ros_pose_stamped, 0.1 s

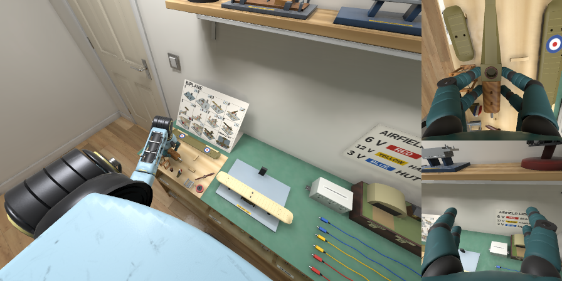R 444 -304 588, 94 18 -29, 17 -98 -5, 112, tips 19 -66 131, 19 66 131, -19 66 131, -19 -66 131. L 366 465 77, 2 14 -99, 99 -12 0, 26, tips 19 20 130, 19 -22 131, -19 -21 130, -19 21 130. Base. Head 33 52. Camera 116 41 729, 52 34 -79, 54 -84 0
right_pose: {position: {x: 0.4439, y: -0.3045, z: 0.5884}, orientation: {x: -0.802, y: -0.054, z: -0.590, w: 0.072}}
right_gripper: {position: 0.1117}
right_thumb: {thumb_x: 0.0186, thumb_y: -0.0659, thumb_z: 0.1312}
right_index: {index_x: 0.0186, index_y: 0.0657, index_z: 0.1312}
right_middle: {middle_x: -0.0186, middle_y: 0.0657, middle_z: 0.1312}
right_ring: {ring_x: -0.0186, ring_y: -0.0657, ring_z: 0.1312}
left_pose: {position: {x: 0.3659, y: 0.4650, z: 0.0768}, orientation: {x: -0.746, y: -0.663, z: -0.051, w: 0.045}}
left_gripper: {position: 0.0263}
left_thumb: {thumb_x: 0.0186, thumb_y: 0.0203, thumb_z: 0.1304}
left_index: {index_x: 0.0186, index_y: -0.0222, index_z: 0.1305}
left_middle: {middle_x: -0.0186, middle_y: -0.0214, middle_z: 0.1305}
left_ring: {ring_x: -0.0186, ring_y: 0.0211, ring_z: 0.1303}
base: {forward: 0.0000, left: 0.0000, turn_left: 0.000}
head: {pan: 0.576, tilt: 0.907}

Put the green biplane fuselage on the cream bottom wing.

right_pose: {position: {x: 0.4437, y: -0.3052, z: 0.5883}, orientation: {x: -0.802, y: -0.055, z: -0.591, w: 0.072}}
left_pose: {position: {x: 0.3720, y: 0.4091, z: 0.0864}, orientation: {x: -0.794, y: -0.604, z: -0.055, w: 0.042}}
left_gripper: {position: 0.0113}
left_thumb: {thumb_x: 0.0186, thumb_y: 0.0068, thumb_z: 0.1259}
left_index: {index_x: 0.0186, index_y: -0.0012, index_z: 0.1228}
left_middle: {middle_x: -0.0186, middle_y: -0.0004, middle_z: 0.1225}
left_ring: {ring_x: -0.0186, ring_y: 0.0007, ring_z: 0.1227}
